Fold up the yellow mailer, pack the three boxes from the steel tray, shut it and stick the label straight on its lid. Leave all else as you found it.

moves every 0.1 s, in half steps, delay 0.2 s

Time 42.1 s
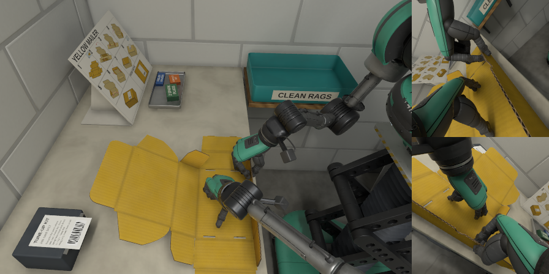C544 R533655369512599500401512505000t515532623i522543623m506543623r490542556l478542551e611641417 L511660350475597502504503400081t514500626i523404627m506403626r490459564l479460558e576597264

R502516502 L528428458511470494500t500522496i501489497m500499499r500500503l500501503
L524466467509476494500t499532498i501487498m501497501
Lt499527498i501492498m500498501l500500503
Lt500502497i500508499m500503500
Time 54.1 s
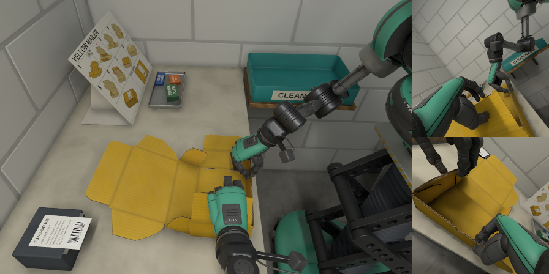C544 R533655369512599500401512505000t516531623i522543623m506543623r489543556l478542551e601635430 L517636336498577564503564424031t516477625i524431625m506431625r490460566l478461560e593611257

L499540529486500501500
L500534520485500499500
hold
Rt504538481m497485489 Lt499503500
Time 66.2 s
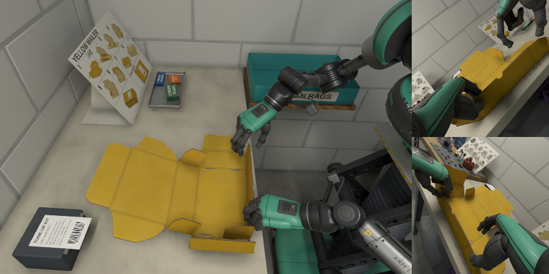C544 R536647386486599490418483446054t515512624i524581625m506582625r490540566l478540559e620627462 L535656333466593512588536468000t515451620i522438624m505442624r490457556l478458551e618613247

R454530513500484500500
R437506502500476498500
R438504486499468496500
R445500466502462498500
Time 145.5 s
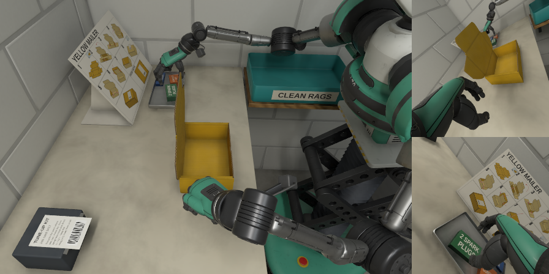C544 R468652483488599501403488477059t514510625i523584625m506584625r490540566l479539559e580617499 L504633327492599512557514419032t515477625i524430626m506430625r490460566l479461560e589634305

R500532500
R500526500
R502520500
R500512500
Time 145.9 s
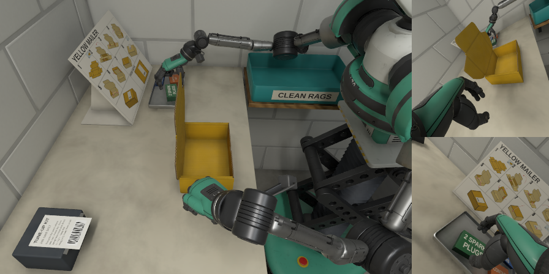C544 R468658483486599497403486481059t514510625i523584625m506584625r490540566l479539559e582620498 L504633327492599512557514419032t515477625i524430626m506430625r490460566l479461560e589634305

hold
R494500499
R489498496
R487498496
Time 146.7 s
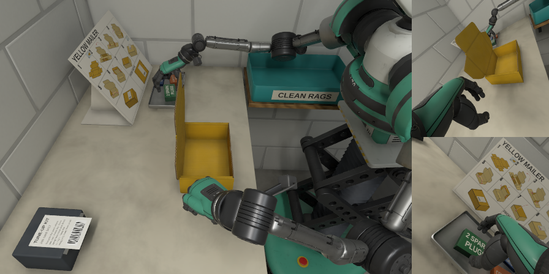C544 R465658482486599498403486481060t515509625i523584625m506584625r490540566l479539559e579620496 L504633327492599512557514419032t515477625i524430626m506430625r490460566l479461560e589634305

R509516492545502481500
R507526493540502484500
R502526498
R500526502
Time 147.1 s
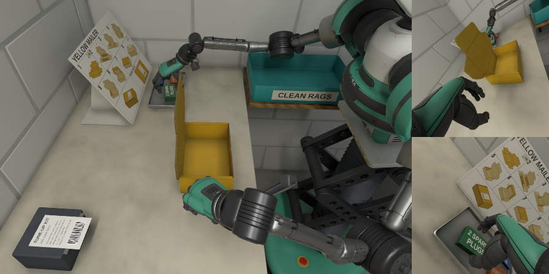C544 R467660482495598519402499480060t515509625i523584625m506584625r490540566l479539559e575618493 L504633327492599512557514419032t515477625i524430626m506430625r490460566l479461560e589634305

R500520502
R500510500
R502508500
hold
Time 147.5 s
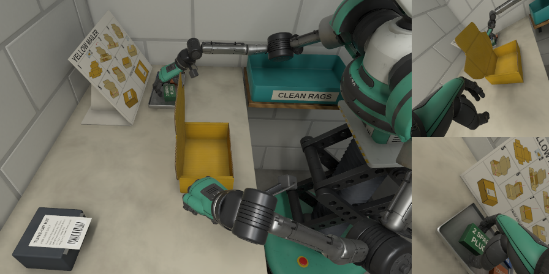C544 R467663482495598520402499481060t515509625i523584625m506584625r490540566l479539559e575619492 L505633327492599512557514419032t515477625i524430626m506430625r490460566l479461560e589634305

Ri501501500
hold
R502506502t500506500i501495500m500495500
R502504500t500511499i501489500m500489500
Rt500511499m500489500
Rt501503500i500497500m500499500r500500499
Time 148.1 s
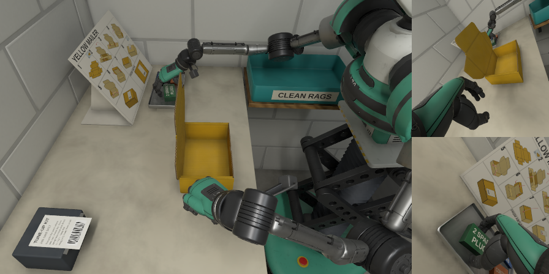C544 R467663482495598520402499481055t515512625i523583625m506582625r490540566l479539559e576619493 L505633327492599512557514419032t515477625i524430626m506430625r490460566l479461560e589634305

Rt501507499i499498500m500499499r500500497l500500498
Rt501514498i499495499m500496498
Rt501515497m500494498r500500497l501500497
Rt501516497i500490499m500490498r500500497
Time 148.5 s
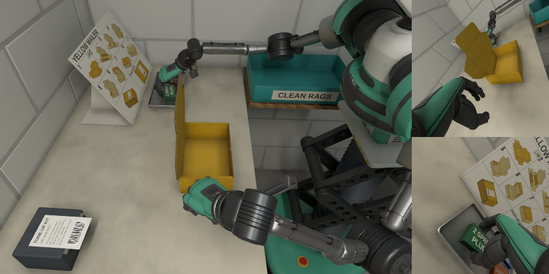C544 R467663482495598520402499481045t515518624i523578625m506578625r490540565l479540558e575619493 L505633327492599512557514419032t515477625i524430626m506430625r490460566l479461560e589634305

Rr500500497l501501498
Rt500515497r500500497l500500498
Ri499490499m499491498r500500497l500500498
Rl500500498
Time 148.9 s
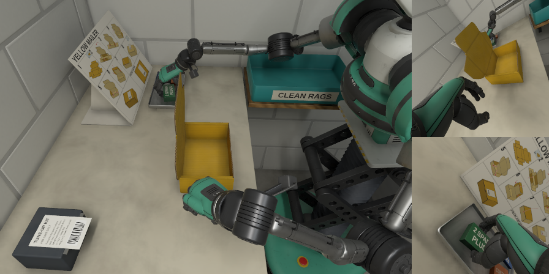C544 R467663482495598520402499481043t515519624i524577625m507577625r490540561l479540555e575619493 L504633327492599512557514419032t515477625i524430626m506430625r490460566l479461560e589634305

Rr500501497l500501498
R502502502
R503490504
R502470502r500501498l500501498
R498430500
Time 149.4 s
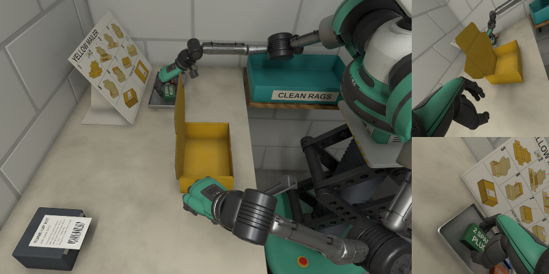C544 R467663482496598520402500481042t515519624i523577625m506576625r490541558l478541552e575619493 L504633327492599512557514419032t515477625i524430626m506430625r490460566l479461560e589634305

R501396496500498500500
R514386479500490500500r499502499
R532404457500480498500e505476526
R554442430500466498500
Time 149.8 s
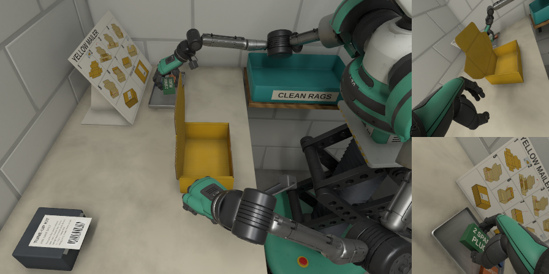C544 R467649482495598520402500480042t515519624i523576625m506576625r490542556l478542551e574615495 L504633327492599512557514419032t515477625i524430626m506430625r490460566l479461560e589634305

R569474415500456498500
R577496405500452498500
R577498403498452498500
R578498401498452498500
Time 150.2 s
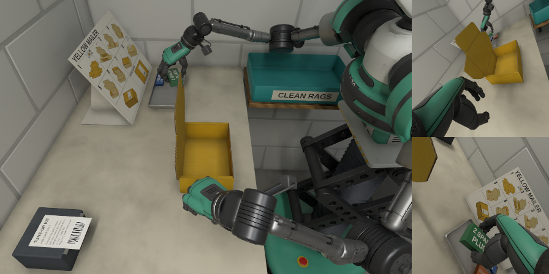C544 R478639468491598519410500457042t514519624i523576625m506576625r490543556l478542551e579615500 L504633327492599512557514419032t515477625i524430626m506430625r490460566l479461560e589634305

R578500401498452498500
R579500403500452498500
R577500403500450498500
R574500400498450498500
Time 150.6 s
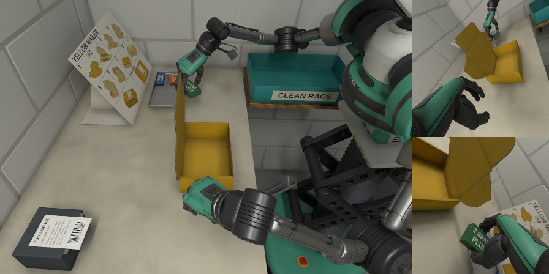C544 R493638448486598515428500431042t514519624i523576625m506576625r490543556l478542551e583617502 L504633327492599512557514419032t515477625i524430626m506430625r490460566l479461560e589634305

R568500397498448498500
R546500393498446498500
R523498389498446498500
R499500388498446498500
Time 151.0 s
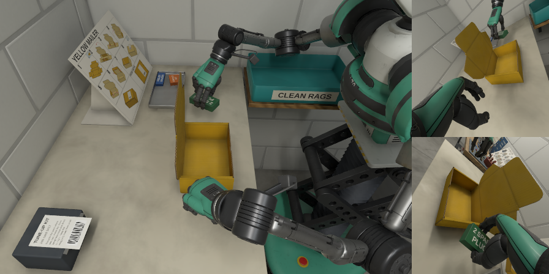C544 R507639429482598510456501410042t514519624i523576625m506576625r490543556l478542551e581620498 L504633327492599512557514419032t515477625i524430626m506430625r490460566l479461560e589634305

R485506393500446498500
R480518418500458500500
R481530447498472500500
R490524478498488500500
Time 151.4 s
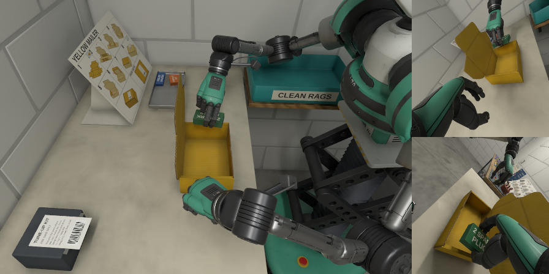C544 R506640405481598502494501400042t514519624i523576625m506576625r490543556l478542551e570620484 L504633326492599512557514419032t515477625i524430626m506430625r490460566l479461560e589634305

R497510493
hold
hold
hold
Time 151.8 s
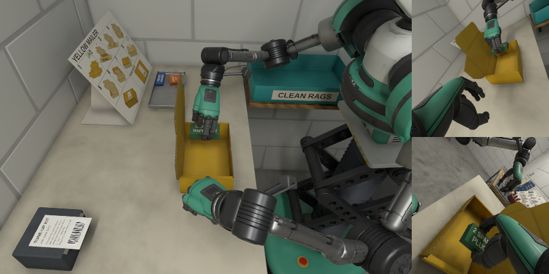C544 R505643402481598500500500400042t514519624i523576625m506576625r490543556l478542551e569620481 L504633327492599512557514419032t515477625i524430626m506430625r490460566l479461560e589634305

R504524499
R506548497
R506566499
R502562500
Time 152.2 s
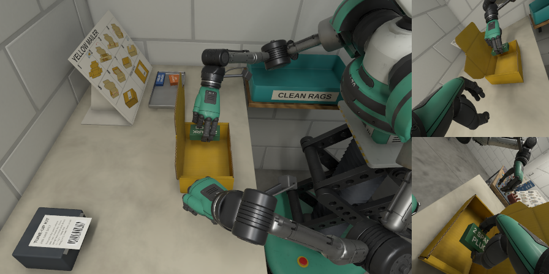C544 R505648402481598500500500400042t514519624i523576625m506576625r490543556l478542551e570622481 L504633327492599512557514419032t515477625i524430626m506430625r490460566l479461560e589634305

R502564502
R502560500
R502548500
R502530500
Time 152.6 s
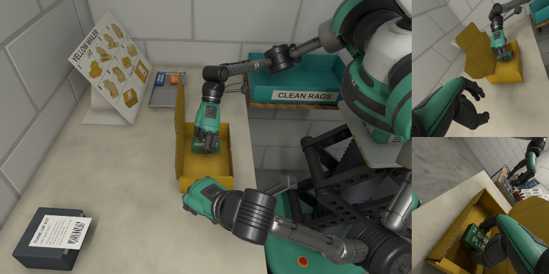C544 R505662402481598500500500400042t514519624i523576625m506576625r490543556l478542551e573626480 L504633327492599512557514419032t515477625i524430626m506430625r490460566l479461560e589634305

R500514502
hold
hold
hold
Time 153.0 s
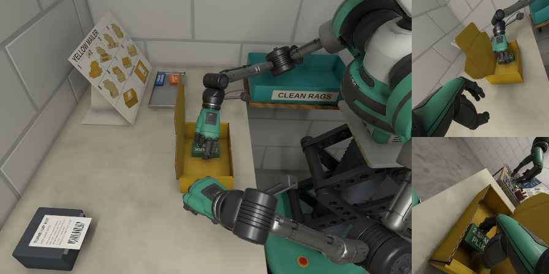C544 R506664402480598499500499400042t514518624i523576625m506576625r490543556l478542551e574627480 L505633327492599512557514419032t515477625i524430626m506430625r490460566l479461560e589634305

R498500500500500500500t500516497i500492499
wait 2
R500500500
R500498500500500500500
hold
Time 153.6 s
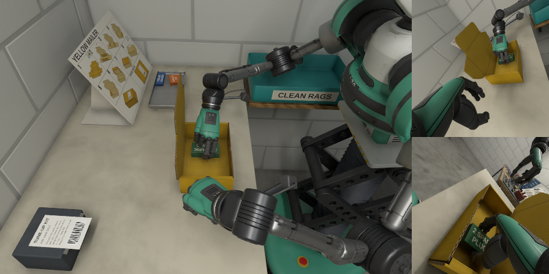C544 R505664402480598499500499400042t514518624i524576625m506576625r490543556l478542551e574627480 L504633327492599512557514419032t515477625i524430626m506430625r490460566l479461560e589634305

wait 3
R500500500t500508499i500496499m500496499
Rt499500500i500499500m500499500
Rt500499500i500501500m500501500
Rt500499500i500502500m500502500
Rt500499500i500503500m500502500
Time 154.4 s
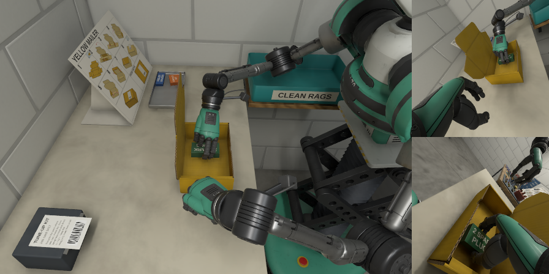C544 R505664402480598499500499400047t513516624i524578625m506578625r490543556l478542551e574627480 L504633327492599512557514419032t515477625i524430626m506430625r490460566l479461560e589634305

Rt500498500i500503500m500503500
Rt500496500i500504500m500503500
Rt500497500i500504500m500502500
Ri500504500
Ri500501500
hold
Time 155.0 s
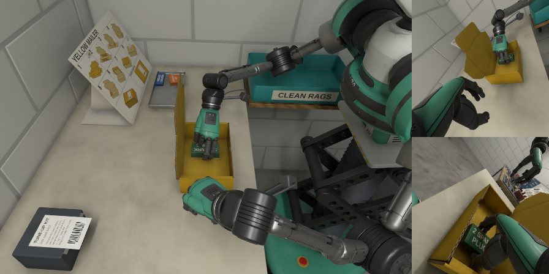C544 R505664402480598499500499400054t513512624i524582625m506581625r490543556l478542551e574627480 L504633327492599512557514419032t515477625i524430626m506430625r490460566l479461560e589634305

Ri500499500
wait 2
R502478500502500500500t502505500i500495500m500496500r501497510l501497509
R502454500
R500422500i500495500r500498509
R498404502502502500500t501504500i500498500r500500503
R490400520502508500500t501510499i499496499m500496499r500501498l500501498
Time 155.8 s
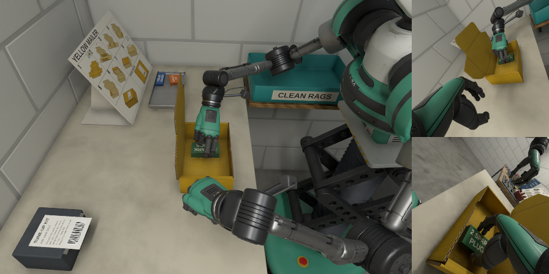C544 R506658402480598500500500400046t515516624i524578625m506577625r490540564l479539558e573625481 L504633327492599512557514419032t515477625i524430626m506430625r490460566l479461560e589634305

R480412543500518498500t500500501i500499500m500499500r500500501l500501500
R466446574498530498500t500497500r500500501l500500501
R456476596498540498500m500502501
R450498610497546496500
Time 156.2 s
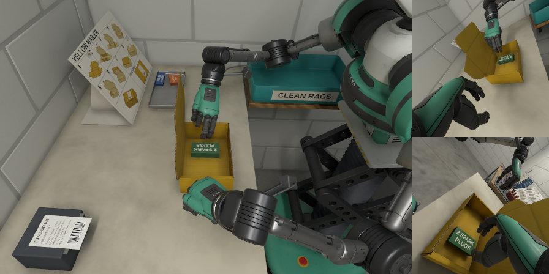C544 R502639409481598502489499401041t515520625i524576625m506575625r490540566l479539559e570619484 L504633326492599512557514419032t515477625i524430626m506430625r490460566l479461560e589634305

R448500610497548496500
R448498610500546498500
R448498610500546498500
R448498610500546498500
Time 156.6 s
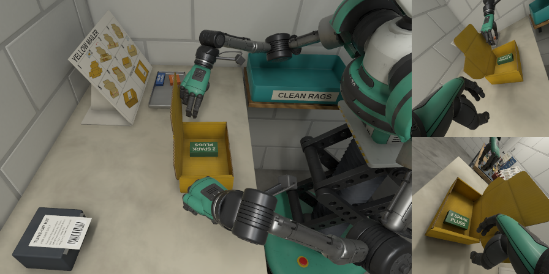C544 R493639428484599505461498408044t515517624i524576625m506576625r490540566l479539560e574618493 L504633327492599512557514419032t515477625i524430626m506430625r490460566l479461560e589634305

R448500610498546498500
R450498610498546498500
R450498610500548498500
R450498608500548498500
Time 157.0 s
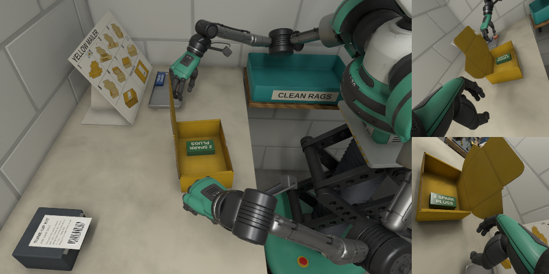C544 R483638450487599508435498424044t515517624i524576625m506576625r490540566l479539560e576615497 L504633327492599512557514419032t515477625i524430626m506430625r490460566l479461560e589634305

R450498608500546498500
R450498610500546498500
R448498610500546498500
R448498610498546498500
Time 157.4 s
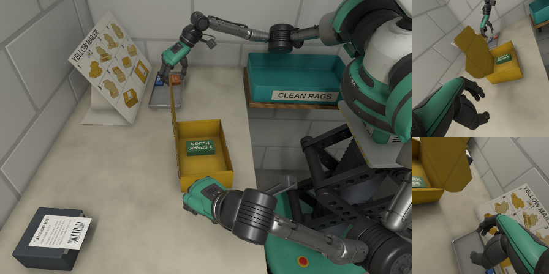C544 R473638472493599510414499449044t515517624i524576625m506576625r490540566l479539560e575612498 L504633327492599512557514419032t515477625i524430626m506430625r490460566l479461560e589634305

R448500608498546498500
R451508605500544498500
R454522597502540500500
R470544563502528500500
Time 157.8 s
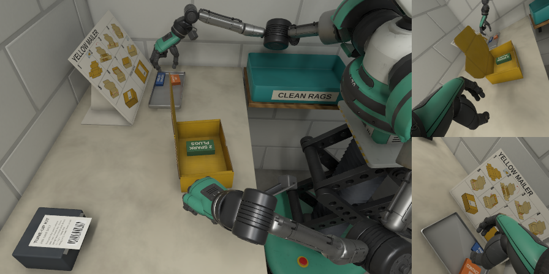C544 R463638494498600509402500479044t515517624i524576625m506576625r490540566l479539560e568605495 L504633327492599512557514419032t515477625i524430626m506430625r490460566l479461560e589634305

R487556525
R496542503
R500518500
hold
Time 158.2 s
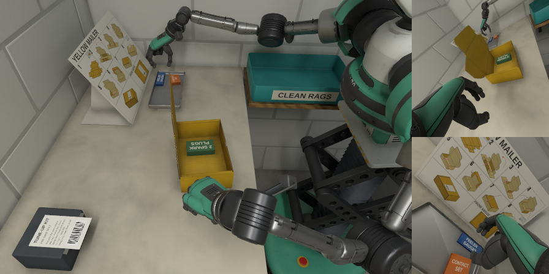C544 R457648505500600509400501495044t515517624i524576625m506576625r490540566l479539560e564603491 L504633327492599512557514419032t515477625i524430626m506430625r490460566l479461560e589634305

hold
hold
R485506509497508517500
R471516518494516534500
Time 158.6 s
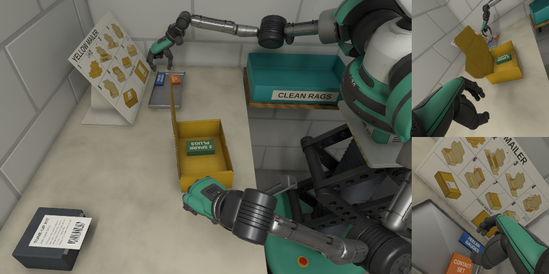C544 R457648506500600510400500495044t515517624i524576625m506576625r490540566l479539560e564604491 L504633327492599512557514419032t515477625i524430626m506430625r490460566l479461560e589634305

R464524525492520542500
R464524523492518542500
R469532518493516536500
R476542513495512527500
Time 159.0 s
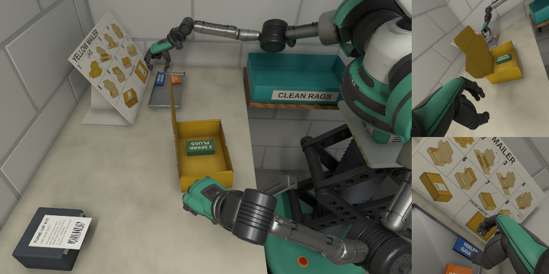C544 R450651509476597506403476507044t515517624i524576625m506576625r490540566l479539560e568610492 L504633327492599512557514419032t515477625i524430626m506430625r490460566l479461560e589634305

R487540507
R496530503
R500514502
hold
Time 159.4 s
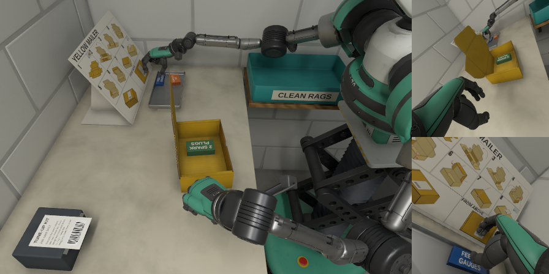C544 R446658511465594506407465512044t515517624i524576625m506576625r490540566l479539560e567612489 L504633327492599512557514419032t515477625i524430626m506430625r490460566l479461560e589634305

R500508500500500500500
Rt499499501
hold
hold
R500506500
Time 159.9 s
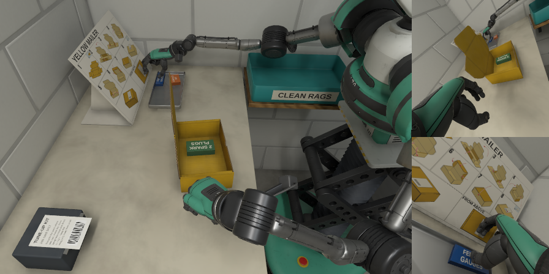C544 R446658511465593505407464512043t515518625i524576625m506576625r490540566l479539560e567612488 L505633326492599512557514419032t515477625i524430626m506430625r490460566l479461560e589634305

R505506495t499499500
R516504489
R522504475t499498500
R523504461
R520502447t500496500
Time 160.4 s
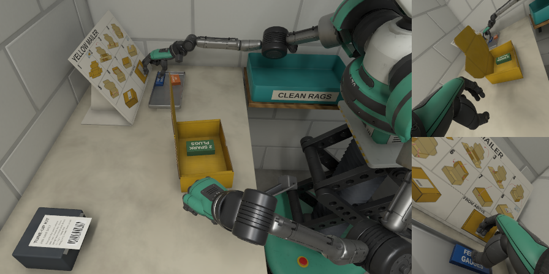C544 R448658510465593506407464512041t514520624i524576625m506576625r490540566l479539560e571616491 L504633327492599512557514419032t515477625i524430626m506430625r490460566l479461560e589634305

R519504441t501496501
R517504442t502496501
R516504446t502496501
R511500461t501499500
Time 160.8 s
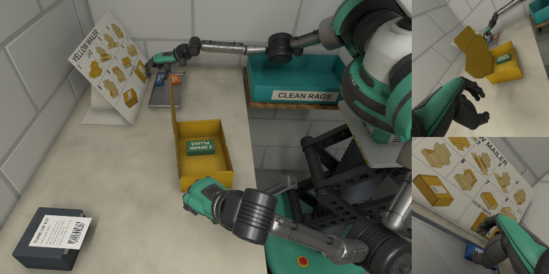C544 R452659498465593506407464512044t514517625i524576625m506576625r490540566l479539560e576622491 L504633327492599512557514419032t515477625i524430626m506430625r490460566l479461560e589634305

R506498480t500501499
Rt500502499
hold
hold
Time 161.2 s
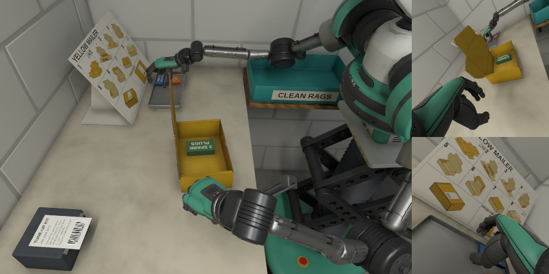C544 R454658493465593506407464512045t515516625i524576625m506576625r490540566l479539560e578624490 L504633327492599512557514419032t515477625i524430626m506430625r490460566l479461560e589634305

R506482499502496487500
R512466498505492475500
R516468497507488462500
R520492496506486458500
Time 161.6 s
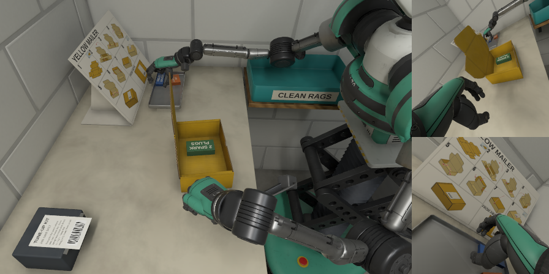C544 R455655493475597507404474508044t515517624i524576625m506576625r490540566l479539560e576621491 L504633327492599512557514419032t515477625i524430626m506430625r490460566l479461560e589634305

R517502495504488460500
R513504495504490469500
R507500497502494481500
hold
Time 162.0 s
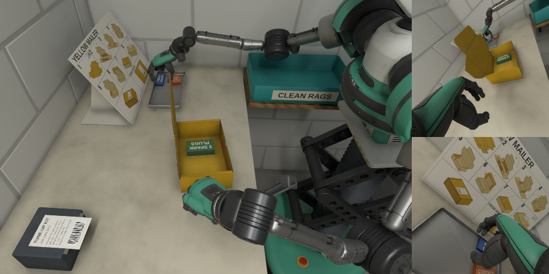C544 R459655493497600509400497501044t515517624i524576625m506576625r490540566l479539560e569614489 L504633327492599512557514419032t515477625i524430626m506430625r490460566l479461560e589634305

hold
hold
R485498519498504511500
R471496538498508523500
